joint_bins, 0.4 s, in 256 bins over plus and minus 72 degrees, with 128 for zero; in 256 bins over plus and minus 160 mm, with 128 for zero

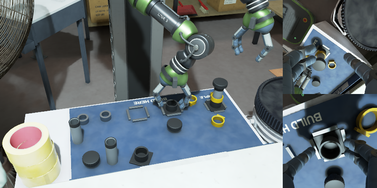R joints -40 21 46 -23 -98 -34, 423 11 36, 0 1 -100, 22 97 1, 53, tips 0 -36 145, 12 34 146, -12 34 146. L joints 2 -16 116 -20 -65 -148, 417 264 198, 0 -1 -100, 86 52 0, 52, tips 0 35 146, 12 -34 147, -12 -34 147. Torso joints 816. Base. Camera 1112 -255 663, -76 17 -63, 22 98 0

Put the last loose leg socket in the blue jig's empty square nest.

136 122 151 113 126 95 106 128 128 128 128 128 128 128 128 128 128 128 128 128 128 128 105 128 128 128 128 128 128 128 128 128 128 128 128 128
